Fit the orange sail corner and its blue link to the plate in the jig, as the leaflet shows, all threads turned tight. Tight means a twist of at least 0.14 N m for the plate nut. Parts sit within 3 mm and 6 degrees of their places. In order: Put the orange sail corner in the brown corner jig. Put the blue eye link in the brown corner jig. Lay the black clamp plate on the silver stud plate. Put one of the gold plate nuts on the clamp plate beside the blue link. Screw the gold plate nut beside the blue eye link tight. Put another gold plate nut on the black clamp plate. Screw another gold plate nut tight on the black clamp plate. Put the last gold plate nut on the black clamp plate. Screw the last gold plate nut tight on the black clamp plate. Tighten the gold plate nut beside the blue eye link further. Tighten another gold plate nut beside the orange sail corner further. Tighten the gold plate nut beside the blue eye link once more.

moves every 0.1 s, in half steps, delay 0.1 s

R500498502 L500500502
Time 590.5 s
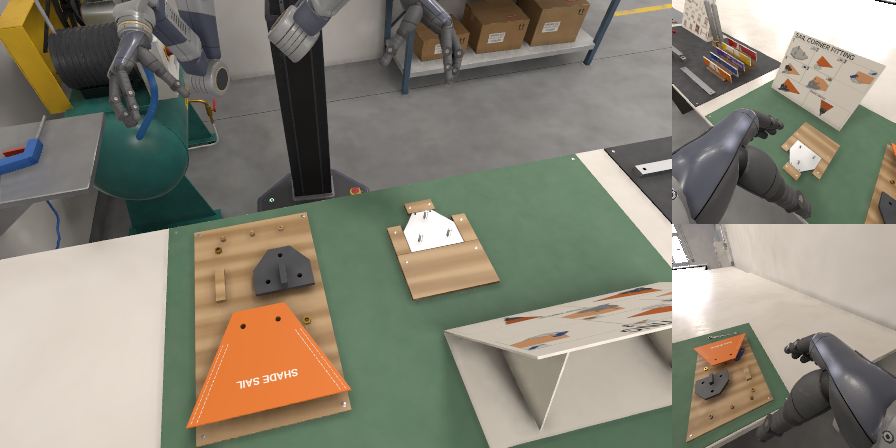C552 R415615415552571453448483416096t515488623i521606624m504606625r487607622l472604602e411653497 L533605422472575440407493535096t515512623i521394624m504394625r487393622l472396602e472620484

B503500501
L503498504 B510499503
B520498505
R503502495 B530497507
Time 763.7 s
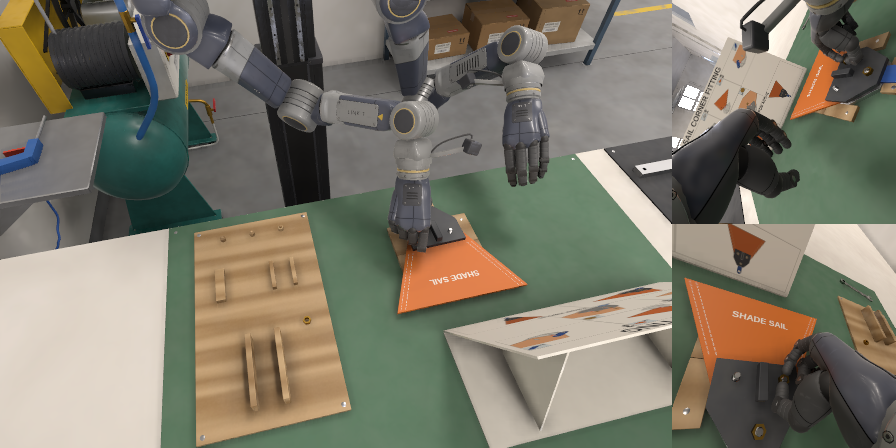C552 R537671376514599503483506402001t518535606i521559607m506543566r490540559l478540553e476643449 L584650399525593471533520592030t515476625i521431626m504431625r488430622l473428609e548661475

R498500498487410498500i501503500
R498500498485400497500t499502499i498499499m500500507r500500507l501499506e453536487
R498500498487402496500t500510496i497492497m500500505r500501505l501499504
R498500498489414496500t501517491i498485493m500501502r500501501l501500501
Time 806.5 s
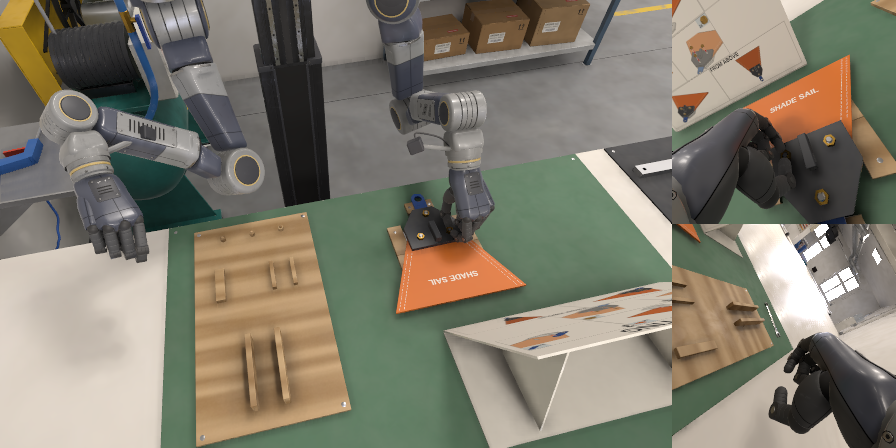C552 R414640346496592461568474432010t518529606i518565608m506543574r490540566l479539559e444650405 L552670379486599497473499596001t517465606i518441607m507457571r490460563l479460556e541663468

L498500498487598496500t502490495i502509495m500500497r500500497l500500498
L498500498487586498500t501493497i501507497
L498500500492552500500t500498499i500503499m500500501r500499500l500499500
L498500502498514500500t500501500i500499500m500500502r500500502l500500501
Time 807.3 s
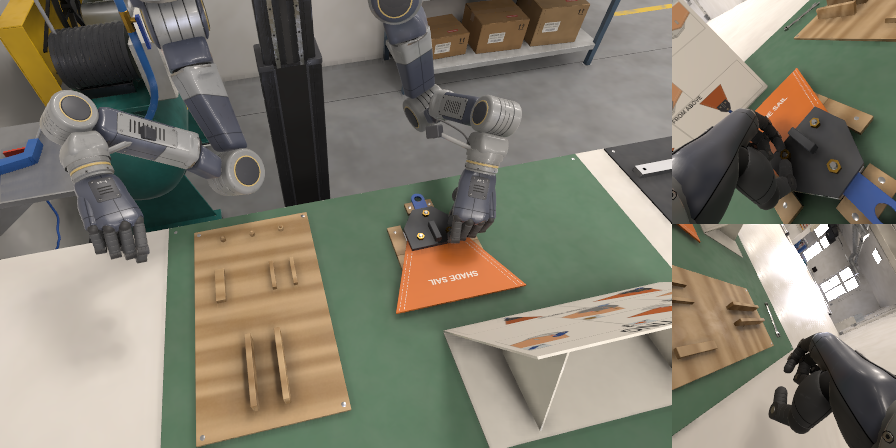C552 R414640346496592461568474432010t518529606i518565608m506543574r490540566l479539559e444650405 L552671379486599498509504600005t517467606i518438608m507457569r490460562l479460555e550661469

L498498502513402502500t501494498i501506498m499500504r500500503e472506493
L498498502511414502500t502487494i502512494m500500501r500499500l500500501
L500498502506446501500t502482489i503515490m500500497r500500497l501499497
L500498502502484500500t503484491i503513492r500500497l501499497
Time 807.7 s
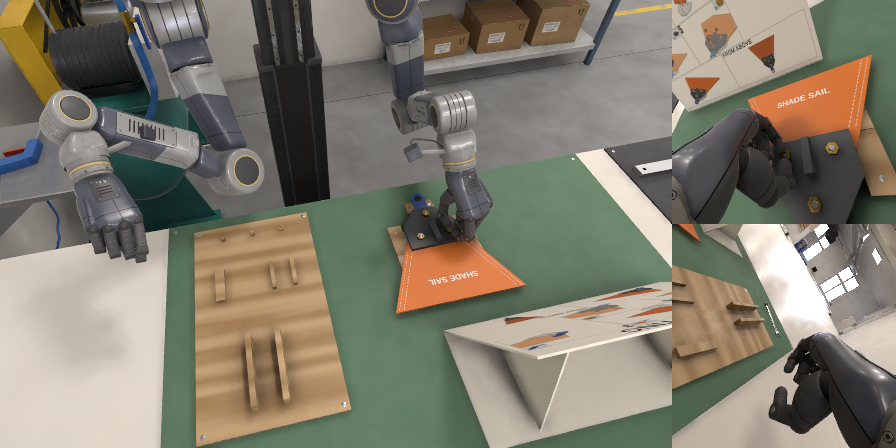C552 R414640346496592461568474432010t518529606i518565608m506543574r490540566l479539559e444650405 L552670379485599497443494582001t516465606i519442607m506457571r490459563l478460557e542663467

L500498500498530498500t503485492i502512493m500500497r500500497l501499498
L500500498491570498500t503487493i502511494m500500497r500500497l500499498
L500500498487592496500t503490494i502508495m500500497l500500498
L498500498485602497500i502508496m500500497r500499497l500500498e554484506
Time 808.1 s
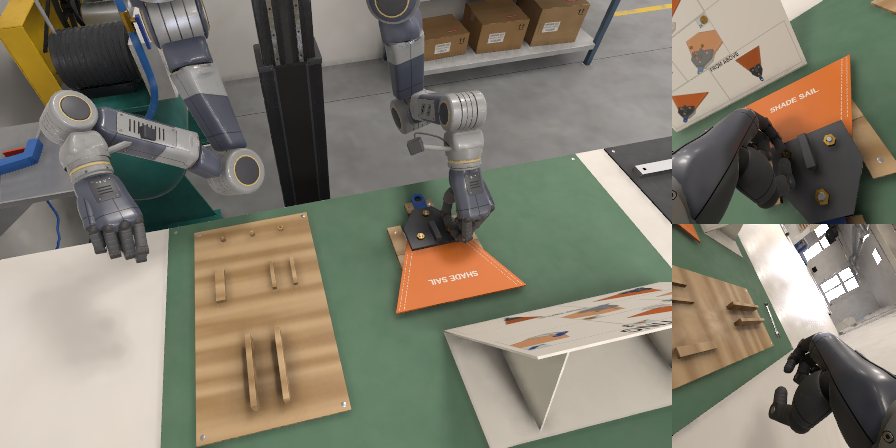C552 R414640346496592461568474432010t518529606i518565608m506543574r490540566l479539559e444650405 L552670379486599498482500598000t517464606i519441607m506457568r490460560l479459554e543663469

L498500498485598497500t502492496i501507496m500500497l500499498
L496500499487586498500t501495497i500505497r500500498l500500499
L496498501492552500500t500498499i500502499m500500501r500501501
L496498503498514500500t500501500i501500500l500501501
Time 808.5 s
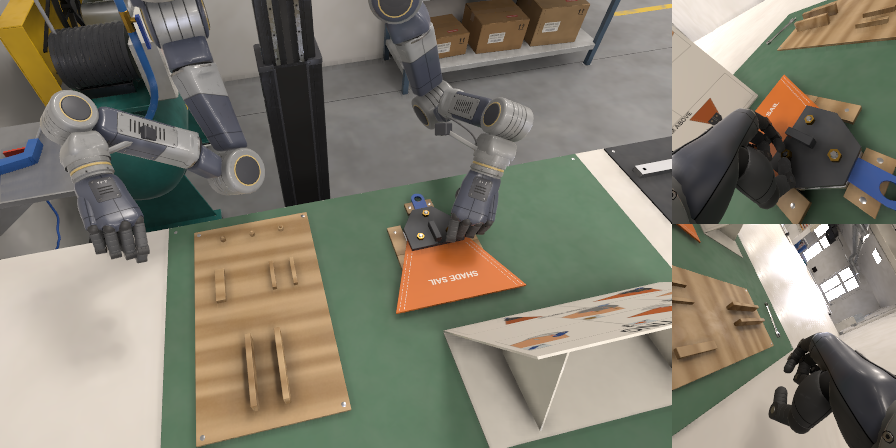C552 R414640346496592461568474432010t518529606i518565608m506543574r490540566l479539559e444650405 L552670378486599498539508592001t517464605i518441607m506457565r490459558l478459553e555659468

L497500505504470501500t499502501i500498500
L497500505510434500500t500504500i500497500
L497500505513410502500t500504501i500497500
L499498504513400502500t501498500i499500500m500500508r500500507l501501506
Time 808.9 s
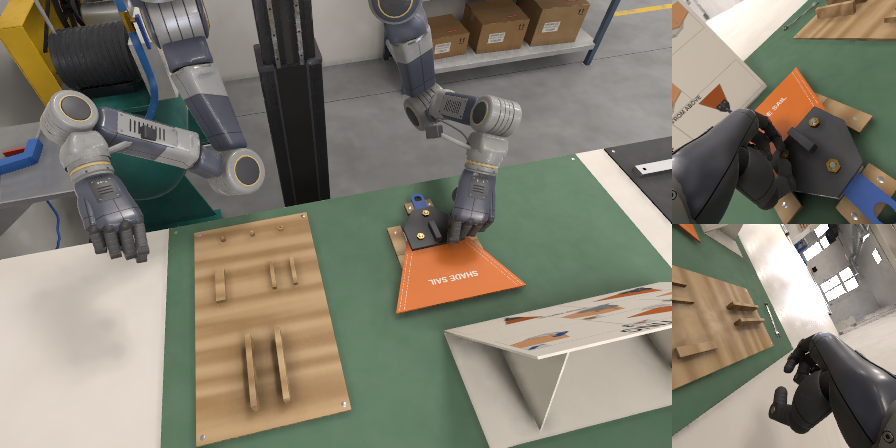C552 R414640346496592461568474432010t518529606i518565608m506543574r490540566l479539559e444650405 L552671379486599498500502600005t517468606i519438608m506457567r491460559l478460553e546662469

L501498504513402502500t501494498i500506498m500500506r500500506l501501505e470508492
L500498502511414502500t502486494i502513494m500499503r499499503l501500502
L500498502506446501500t500499499i500502499m500499502r499500502l500500502
L500498502502484500500t502492496i501507496m500500499r500500499l500500499
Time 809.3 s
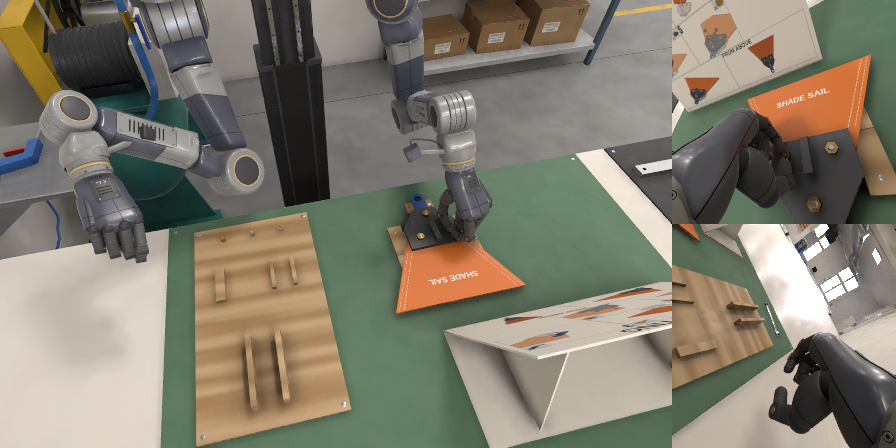C552 R414640346496592461568474432010t518529606i518565608m506543574r490540566l479539559e444650405 L552671379485599497443494582001t516465606i519441607m506456572r490460564l479461558e542663467

L500500500498530498500t503485492i502512493m500500497r500500497l500500498
L500500498491568498500m500500497r500500497
L500500498487592496500i503513493m500500497r500500497l501499498e525494514
L500500498485602497500t503487493i502512494m500500497r500500497l501499498
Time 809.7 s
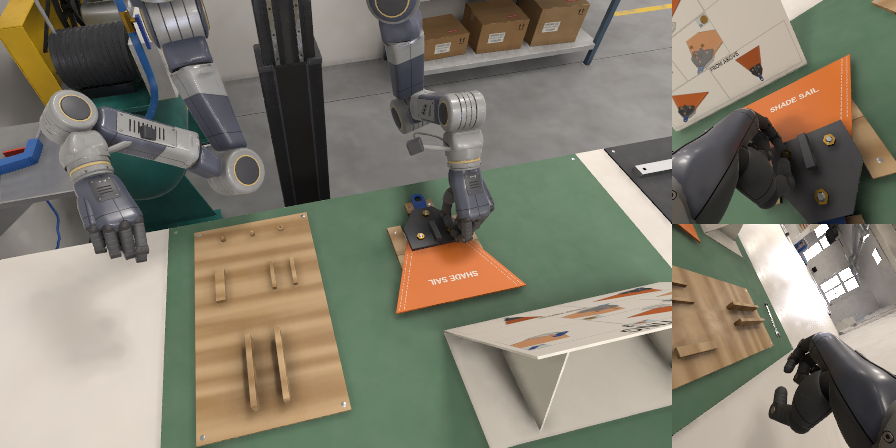C552 R414640346496592461568474432010t518529606i518565608m506543574r490540566l479539559e444650405 L552670379486599498482500598001t516464605i518441607m506456570r490460562l479460556e544663469

L498500498485598499500t503489494i502511494l501499498
L496500499487586498500t502492496i500508496
L498500500491552498500t500497499i501503499m500500501r500500501l500500501
L496500503498514500500t500501500i501499500m500500502
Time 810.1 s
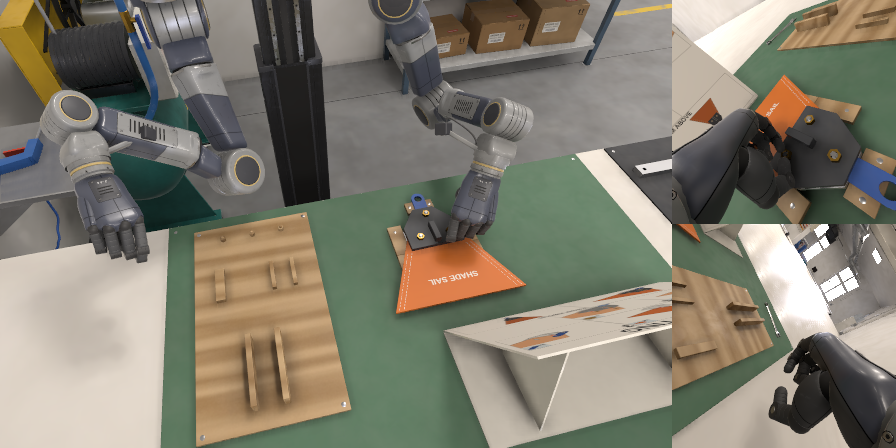C552 R414640346496592461568474432010t518529606i518565608m506543574r490540566l479539559e444650405 L552670378486599497541508591001t517464605i518441607m506456567r490460560l479460554e557658468

L496500503504470501500t499503501i500498500
L497502505511434502500t500504500i501496499
L499500504513410502500i501497500
L501498504515400501500t501498501i499503501m500500505r500500505l500501504e443516503
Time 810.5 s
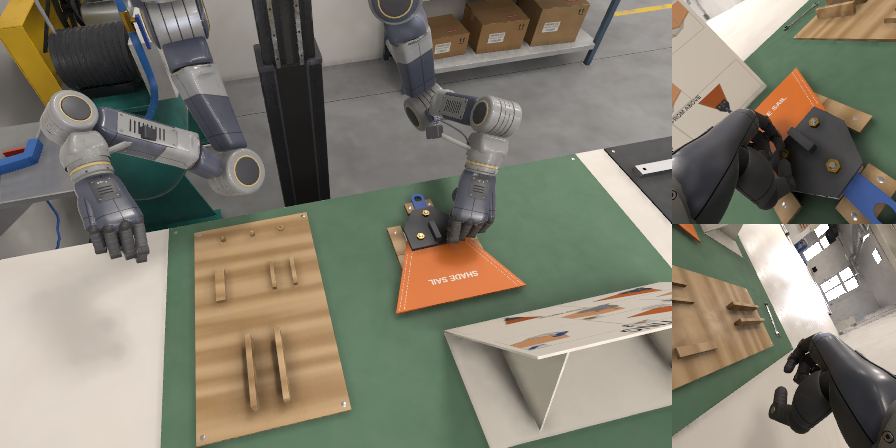C552 R414640346496592461568474432010t518529606i518565608m506543574r490540566l479539559e444650405 L552671379486599498499502600006t516467605i519437607m506456569r490460561l479460555e547662469

L499498504513402502500t502494498i500506498m500500504r500500504
L499498504510414500500t501498501i499502500m500500504r500500504l500501504
L498498502506448501500t501496498i500504498m500500501r500500501l500500501
L500498500502484500500t502490495i502510495m500500498r500499498l500500498
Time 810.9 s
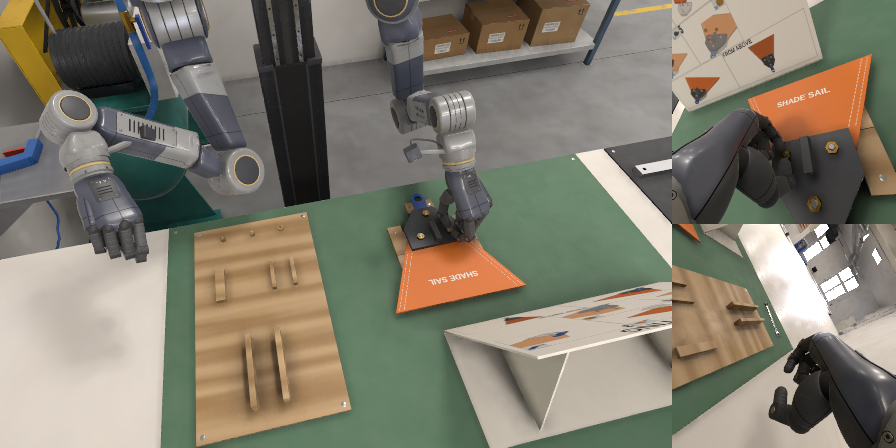C552 R414640346496592461568474432010t518529606i518565608m506543574r490540566l479539559e444650405 L552670379485599496443495582002t517465606i518440607m506457573r490460565l479461559e542663467

L502500500498530498500t503484491i503515491m500500497r500500497l501500497
L500500498491568498500t502486492i502512493m500500497l501499497e509498515
L500500498487592496500t502487493m500500497r500500497l501499497
L500500498485602497500t502488494i502511494m500500497r500500497
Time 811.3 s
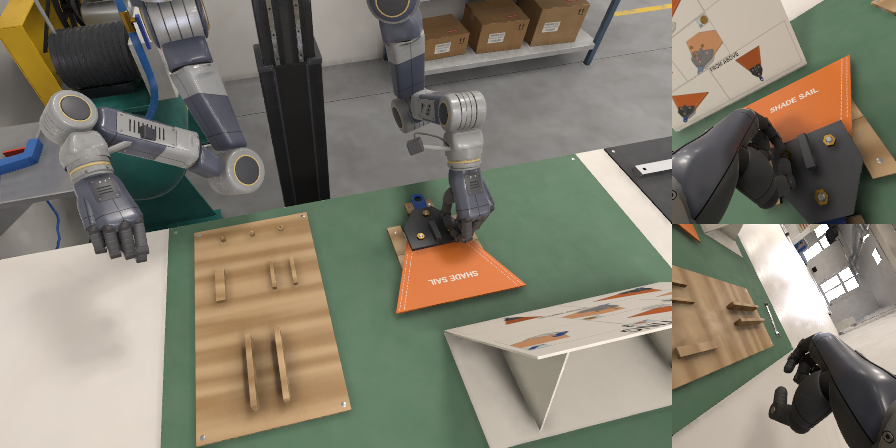C552 R414640346496592461568474432010t518529606i518565608m506543574r490540566l479539559e444650405 L552670379486599497482500598001t517464605i518441607m507457570r490460562l479460556e545662470

L498500498487598496500t502490495i502510495m500500497l500500498
L498500498487584498500t502492496i502509496m500500497r500500497l500500498
L498500500492552500500t502493497i502508496m500500497l500500498
Lt501494497i501507496m500500497r500499497l500499498
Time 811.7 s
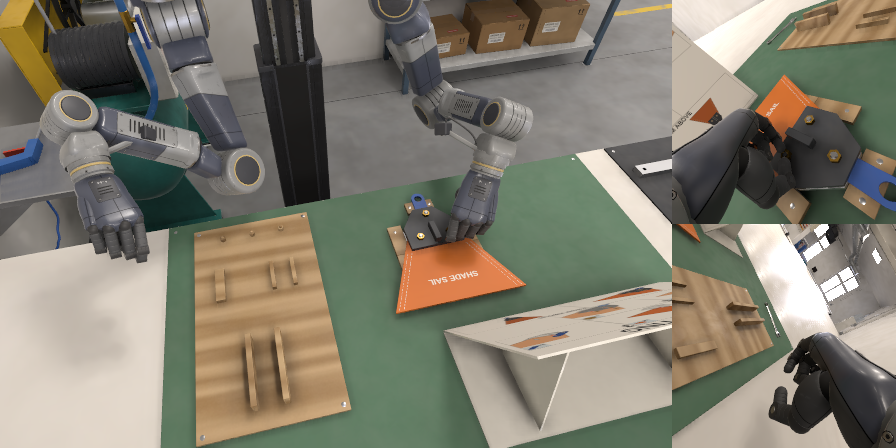C552 R414640346496592461568474432010t518529606i518565608m506543574r490540566l479539559e444650405 L552670378486599497541508591001t517464605i519441608m507456566r490460559l479460553e557658468

Lt501495498i501506497m500500497l500499498
Lt501496498i501505497m500499498
Lt501497499i501504498
L496500503500502500500t500499499i500501499m500500501
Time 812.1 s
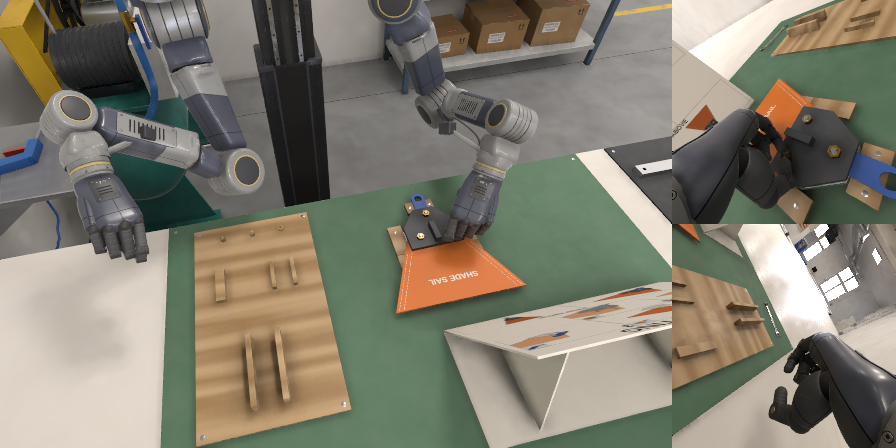C552 R414640346496592461568474432010t518529606i518565608m506543574r490540566l479539559e444650405 L552670378486599497541508591001t517464605i519441608m507456563r491459557l478459551e557658468

L496500503500498500500t500501500i500499500r500500501l500500501
L498502502504466501500t500502500i499498500e478510510
L499502504511432502500t500504501i499497500
L499498504513410502500t500504502i499497500
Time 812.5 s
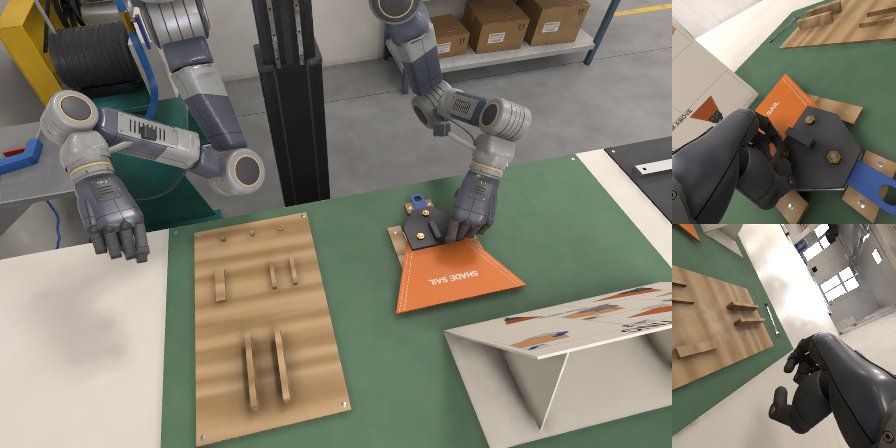C552 R414640346496592461568474432010t518529606i518565608m506543574r490540566l479539559e444650405 L552671379486599498525506597003t517466605i518439608m507456564r491459558l478459552e555659469

L499498504513402502500t501498501i500501500m500500510r499501508l501502507
L499498504513404502500t501494498i501506498m500500509r499501507
L501498504512414500500t502486493i503513494m500500505r500500504l500501503
L500498502506446499500t500499499i500502499m500500503r500500502l500500502
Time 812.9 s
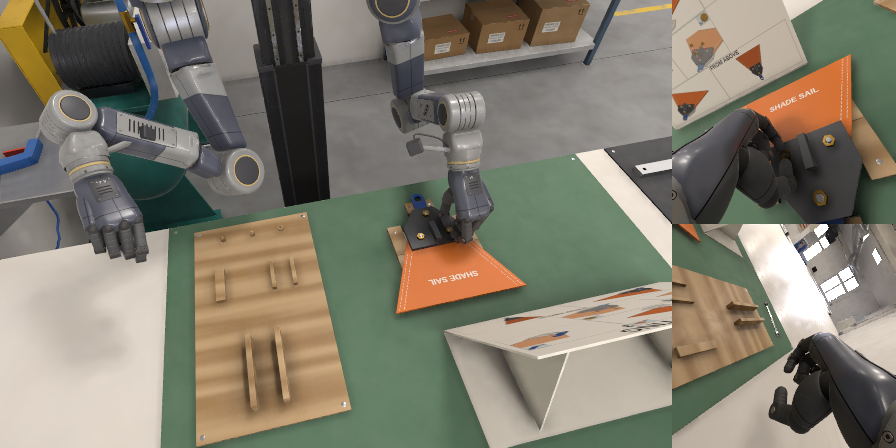C552 R413640346496592461568474432010t518529606i518565608m506543574r490540566l479539559e444650405 L552671379486599497449495586001t517465606i519441607m507457573r490460564l479461558e542663468

L500498500502484500500t501493496i501507496m500500499r500500499l500500499
L500498500498530500500t503486493i502512493m500500497r500499497l500499498
L500500500491568498500t503485492m500500497r500500497l501500497e507498517
L500500498487592496500t502486493m500500497r500500497l501499498
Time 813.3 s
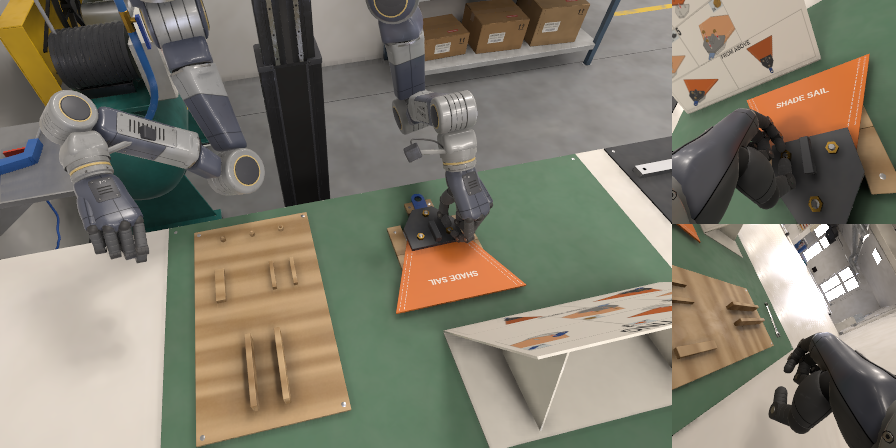C552 R414640346496592461568474432010t518529606i518565608m506543574r490540566l479539559e444650405 L552671379486599498457496590001t517465605i522441607m507457571r490459562l478460557e543663468

L498500498485602499500t502489494i497511494m500500497r500500497l501499498
L496500499485598499500t503490496i496510495m500500497l500500498
L496500499487586496500t503494497i498509495l500500499
L500500500491552498500t500497499i503503498m500500501r500500501l500500501
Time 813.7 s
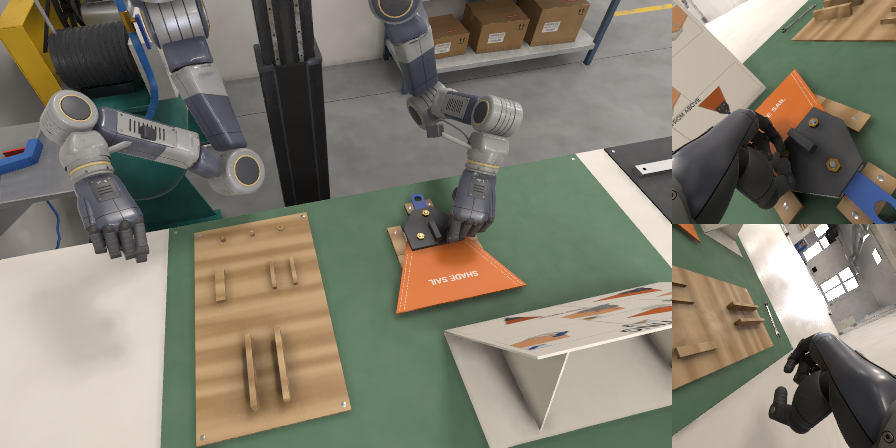C552 R414640346496592461568474432010t518529606i518565608m506543574r490540566l479539559e444650405 L552670379486599498528506596001t517464606i518441608m507457567r490459559l479460554e552660470

L498502502498514500500t499500500i505500500m500500502
L497502505504470501500t499502500i504498500
L497502505511432502500t500504501i503497500e448520514
L497500505513410502500t500504500i502497500
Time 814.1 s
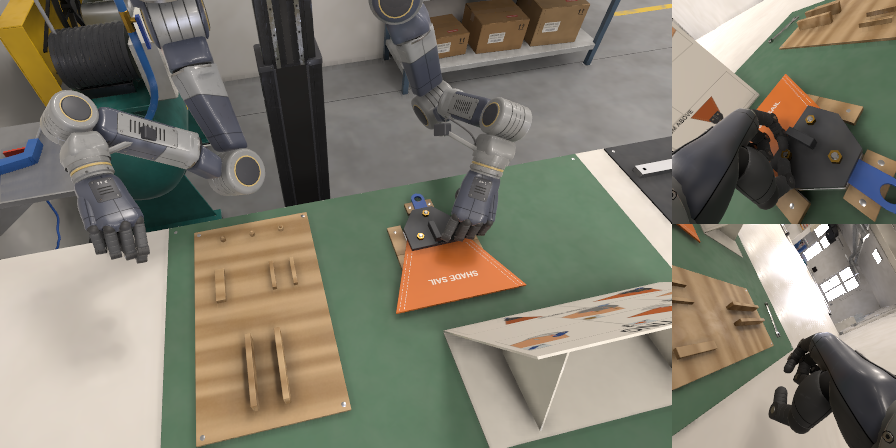C552 R414640346496592461568474432010t518529606i518565608m506543574r490540566l479539559e444650405 L552671379486599498518505598003t516466606i524439608m507457569r490459561l479459555e552660470

L499498504513400502500t501499501i498499500m500500505r500500505l500501504
L499498504513402502500t501498500i493501500
L501498504513412502500t502493498i495506498m500500503r500500503l500501503
L502498502506444501500t502487493i498513493m500500498r500500498l500500498
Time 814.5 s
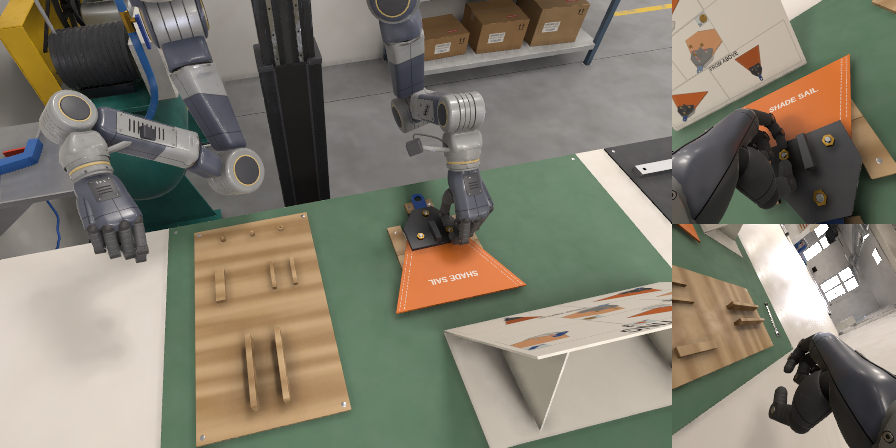C552 R413640346496592461568474432010t518529606i518565608m506543574r490540566l479539559e444650405 L552671379485599497450495586002t517466606i519440607m507457573r490459565l478461559e543663468

L502498502502482500500t503482489i503516489m500500497l501500497
L500500502498530498500t502484491i502513492m500500497r500500497e506500509
L502500500491568498500m500500497r500500497l501499498
L500500498487590498500t501486492i501512493m500500497l501499498
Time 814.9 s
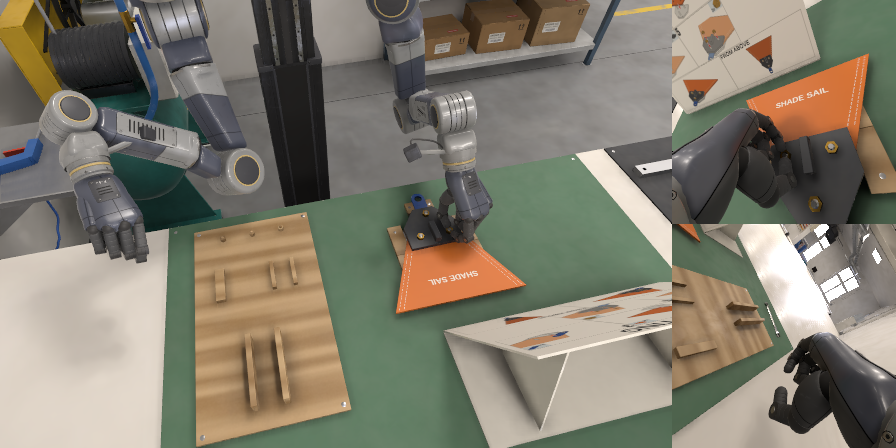C552 R414640346496592461568474432010t518529606i518565608m506543574r490540566l479539559e444650405 L552671379486599498464497593000t517464606i526442607m507457570r490460562l479460556e543663469

L497500496485600497500t502488493i494510494m500500497r500500497l500500498
L500500498485598497500t504490495i494509495m500500497l500500498
L504500499487586498500t503492496i501507496e578470493
L502500500492552500500t500497499i503503499m500500501r500500501l500499500
